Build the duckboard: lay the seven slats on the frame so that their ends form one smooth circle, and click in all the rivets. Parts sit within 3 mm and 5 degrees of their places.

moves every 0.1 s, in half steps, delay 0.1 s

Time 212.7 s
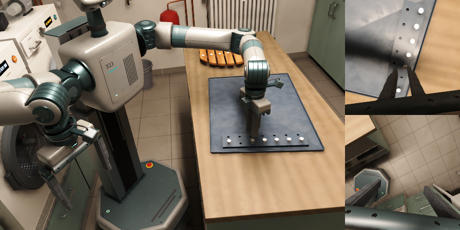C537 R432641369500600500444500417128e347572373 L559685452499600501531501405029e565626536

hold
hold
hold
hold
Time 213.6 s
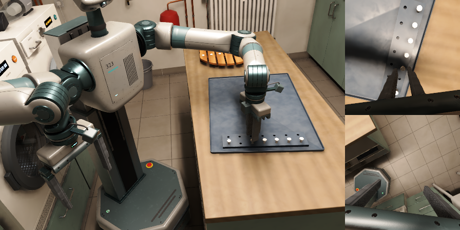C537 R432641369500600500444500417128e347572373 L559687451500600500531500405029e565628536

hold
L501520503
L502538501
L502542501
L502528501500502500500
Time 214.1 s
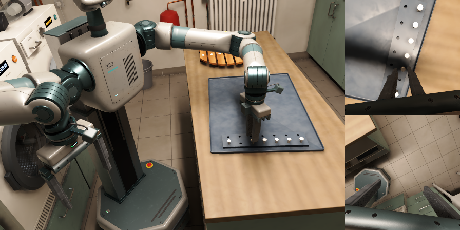C537 R432641369500600500444500417128e347572373 L559688451500600500531500405029e565629536

L499512502
hold
L499500502500500500500
L501500503500500500472
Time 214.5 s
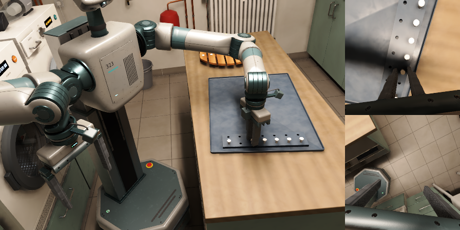C537 R432641369500600500444500417128e347572373 L560693451500600500530500405029e564631536

hold
hold
L499498502
L499496502
L499480502
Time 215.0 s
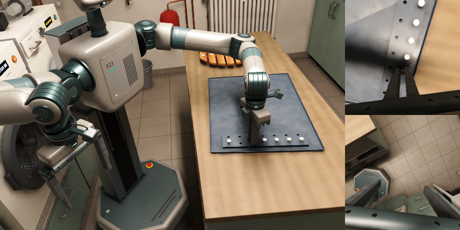C537 R432641369500600500444500417128e347572373 L560694451500600500530500405014e564631536

L500460507
L500434526e509460520
L503420552
L507426584
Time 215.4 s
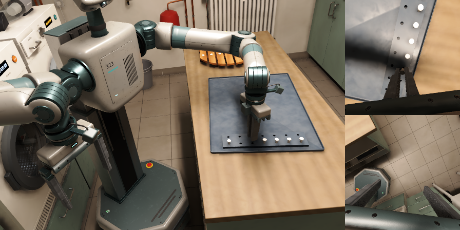C537 R432641369500600500444500417128e347572373 L560687453500600500530500405014e565629537

L509446614
L511470634
L510484643
L511494646
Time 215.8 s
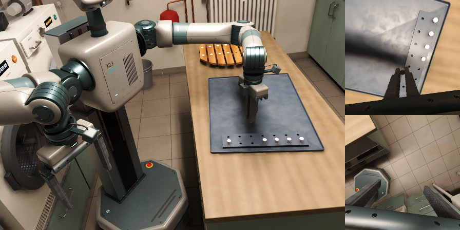C537 R432641369500600500444500417128e347572373 L561679467500600499530499405014e568623552

L511498646
L511500646
L511500646
L511500646
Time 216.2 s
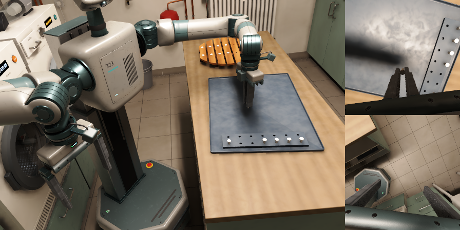C537 R432641369500600500444500417128e347572373 L564678494500600499530499405014e567623575

L511500646
L512500644
L510500643
L510498643
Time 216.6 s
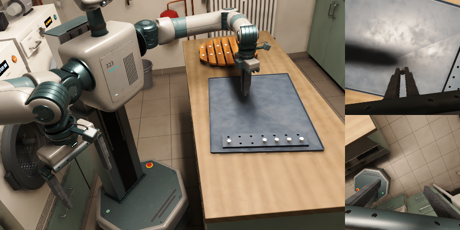C537 R432641369500600500444500417128e347572373 L566678518500600500530500405014e560622599

L510500643
L512500644
L512500644
L510498643
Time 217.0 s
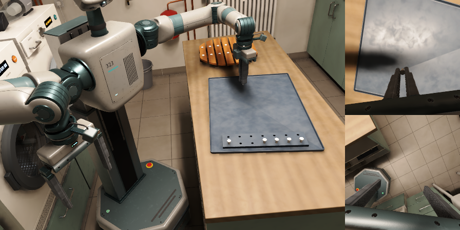C537 R432641369500600500444500417128e347572373 L568678541500600500530500405014e549620621

L510498643
L510498643
L512500644
L512498644
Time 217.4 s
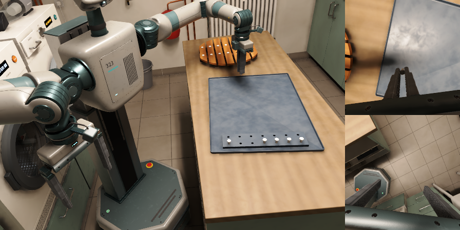C537 R432641370500600500444500417128e347572373 L571679565499600500530500405014e533616638

L510498643e409476568
L510498643e409480559
L510498643e415486551
L510500643
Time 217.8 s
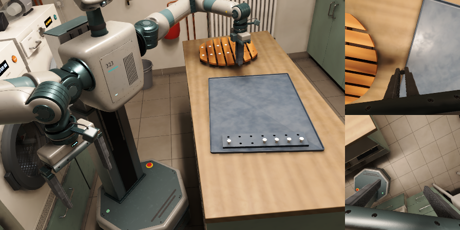C537 R432641370500600500444500417128e347572373 L573678585500600500530500405014e518611650

L510500643
L510500643
L510498643
L510498643
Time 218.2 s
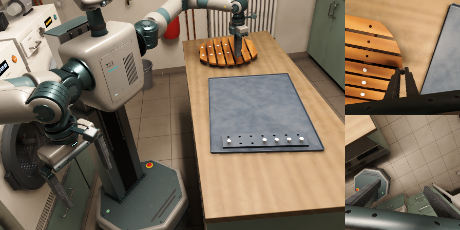C537 R432641370500600500444500417128e347572373 L575679612499600499530500405014e505608657

L510498643e460494515
L510498643e464498513
L510498643e473498509
L510500643e480498506
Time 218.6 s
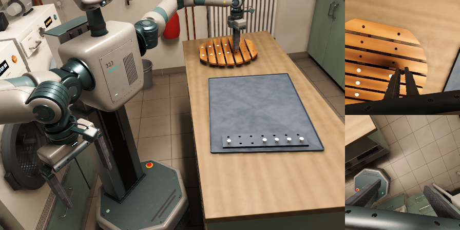C537 R432641370500600500444500417128e347572373 L578679635499600499530499405014e497607660

L510502640e493500503
L509508637e500502500
L510512628e507504497
L507518603e509508496
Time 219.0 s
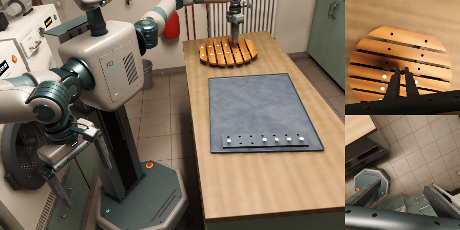C537 R432641370500600500444500417128e347572373 L580680659499600499530499405014e495607660

L505520571
L502516539
hold
hold
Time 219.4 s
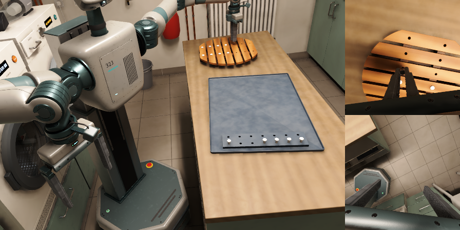C537 R432640370500600500444500417128e347572373 L581683670499600499530500405014e497608660

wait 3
L498498499
L499498497
L498496496
hold
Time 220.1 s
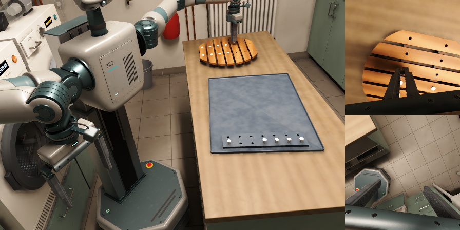C537 R432641370500600500444500417128e347572373 L581683671500600500530500405014e497608660

hold
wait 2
L498502499
L496508500
L496514500
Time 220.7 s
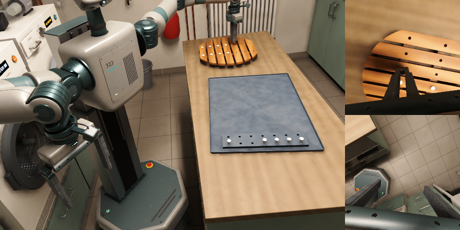C537 R432641370500600500444500417128e347572373 L581683670500600500530500405014e497608660

L496516500
L498518499
L498516499
L498514499
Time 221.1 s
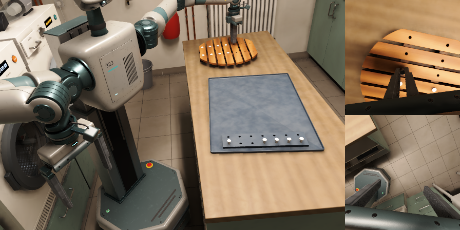C537 R432641370500600500444500417128e347572373 L581686670500600500530500405014e497608660

hold
hold
hold
hold
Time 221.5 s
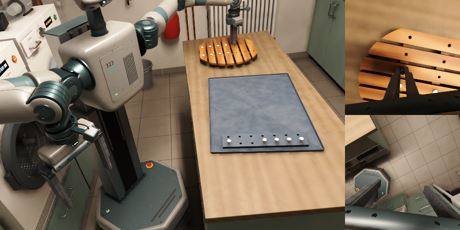C537 R432641370500600500444500417128e347572373 L581688670499600500530500405014e498608660

hold
hold
L497498501498500499510
L497496501498500499508
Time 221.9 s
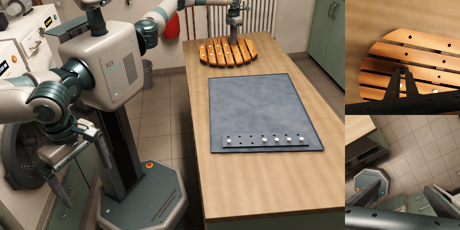C537 R432641370500600500444500417128e347572373 L581688670500600500530500405014e497608660

L498484499
L499470497
L499470497
L498480499500500500485
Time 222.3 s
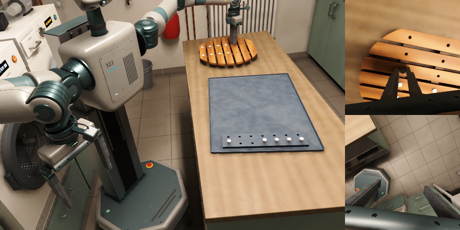C537 R432641370500600500444500417128e347572373 L581686670500600499530499405022e497608660

hold
L497500501
L498510499
L498520499
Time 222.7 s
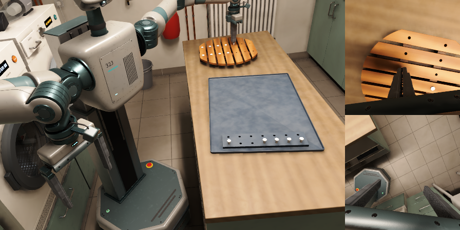C537 R432641370500600500444500417128e347572373 L581684670500600499530499405003e497607660

L498530499
L497534501
L497530501
hold
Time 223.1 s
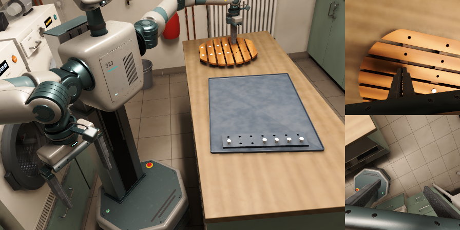C537 R432641369500600500444500417128e347572373 L581687670500600499530499405003e498608660

hold
hold
L499506502
L498498503
L498494503
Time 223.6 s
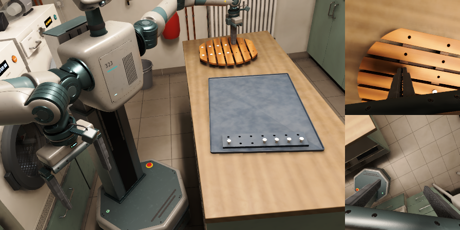C537 R432641369500600500444500417128e347572373 L581688670501600499530499405003e498608660

L499494502500500500519
hold
L496496500e502506501
L496502500
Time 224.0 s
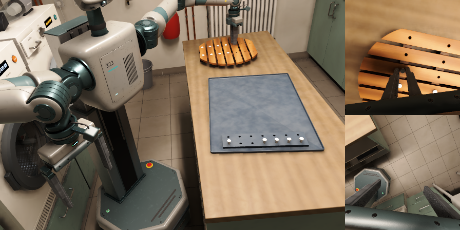C537 R432640370500600500444500417128e347572373 L581688670500600499530499405022e498608660

L497508501
L498508499
L498504499500500500478
hold
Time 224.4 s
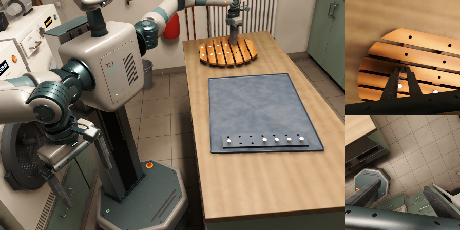C537 R432641370500600500444500417128e347572373 L581689670500600499530499405022e497608660

L497496501
L497494501
L497492501
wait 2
L497492501500500500514
hold
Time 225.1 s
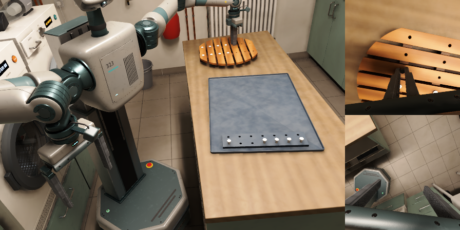C537 R432640370500600500444500417128e347572373 L581689670500600499530499405014e498608660

hold
hold
L498496499
L498474496
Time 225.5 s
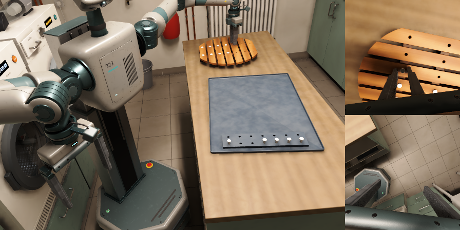C537 R432641370500600500444500417128e347572373 L581688670500600499530499405028e498608660

L498452485
L497442448
L493448409e491494504
L492464375e489498503
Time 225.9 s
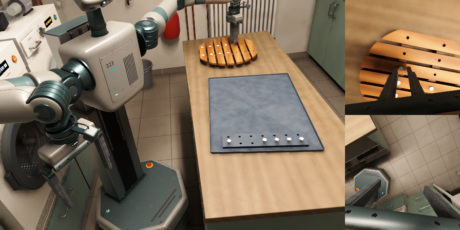C537 R432641370500600500444500417128e347572373 L581683668500600499530499405028e497607660

L491478358
L492490354500500500500
L491494351
L491496351
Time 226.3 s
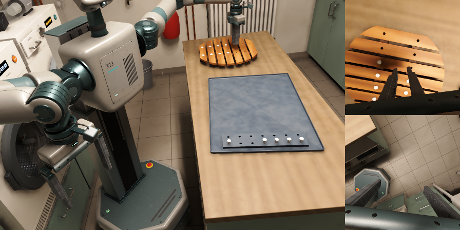C537 R432641370500600500444500417128e347572373 L580678646500600500530500405028e496606660

L492498349e542512486
L491498351e552516480
L492498349e560516476
L493498352e565514472
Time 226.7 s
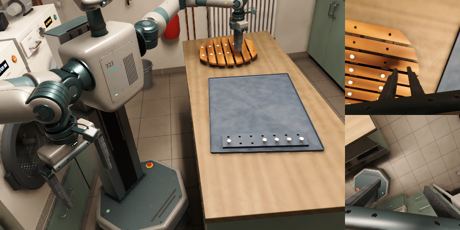C537 R432641370500600500444500417128e347572373 L579678625500600501530500405028e502607658

L493498352e573518465
L492498354e579522460
L493498352
L490498353
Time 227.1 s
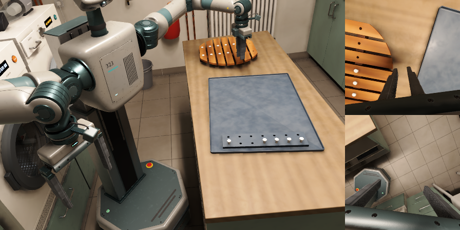C537 R432641369500600500444500417128e347572373 L578678597500600500530500405028e513610653

L490498353
L490498353
L492498354
L493496352
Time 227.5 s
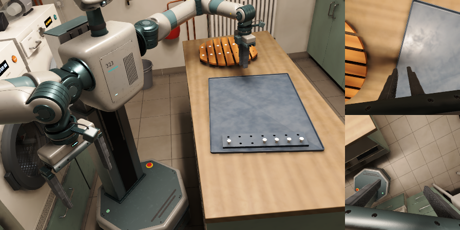C537 R432641369500600500444500417128e347572373 L576678573500600500530500405028e528614643

L493498352
L493496352
L492498354e589520383
L492496354e583516377
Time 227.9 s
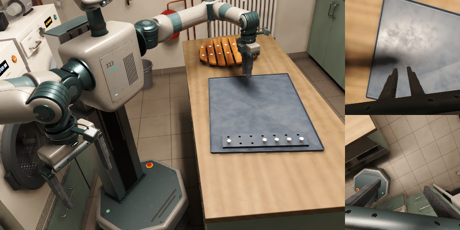C537 R432641369500600500444500417128e347572373 L575678548500600500530500405028e544619627

L492498354e577510371
L492496354
L492498354
L492496354
